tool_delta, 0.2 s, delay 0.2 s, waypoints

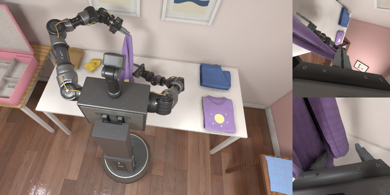R -82 1342 1044, -78 21 59, 60 0 80, 85. L -98 943 1041, 81 57 -14, 58 -82 -2, 4. Base. Camera 2344, 3 88 48, 100 -4 0

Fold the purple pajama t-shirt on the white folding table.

R502494507489500503500 L499500499501500499496 B500500501
